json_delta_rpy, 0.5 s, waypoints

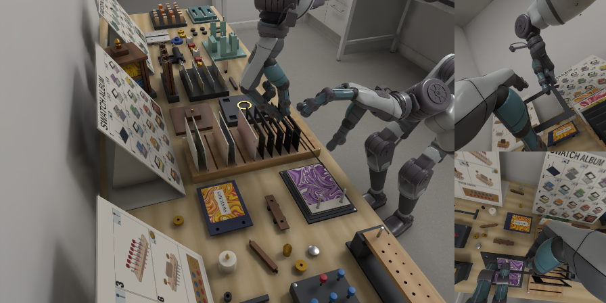R 867 103 223, -41 39 -82, 76 -36 -55, 0, tips 22 49 153, 26 66 155, 9 56 79. L 810 176 205, 80 -13 -59, -58 9 -81, 119, tips 21 23 147, 29 -138 150, 6 -139 149. Base. Camera 1245 590 650, -33 -66 -67, -89 45 -1

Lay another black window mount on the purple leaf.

{"right": {"position": {"x": -2.3, "y": 10.1, "z": -1.0}, "rotation": {"roll": 0.1, "pitch": -0.4, "yaw": -0.2}, "thumb": {"thumb_x": 3.7, "thumb_y": 17.9, "thumb_z": -6.8}, "index": {"index_x": 2.4, "index_y": -18.0, "index_z": -7.0}, "middle": {"middle_x": 0.0, "middle_y": 0.1, "middle_z": 0.0}}, "left": {"position": {"x": 9.1, "y": -7.4, "z": -7.0}, "rotation": {"roll": 0.1, "pitch": -1.6, "yaw": 0.0}, "thumb": {"thumb_x": -0.1, "thumb_y": 0.0, "thumb_z": 0.0}, "index": {"index_x": 0.3, "index_y": -4.7, "index_z": -3.6}, "middle": {"middle_x": 0.1, "middle_y": 0.2, "middle_z": -0.2}}, "base": {"forward": 0.2, "left": -0.3, "turn_left": 0.0}}
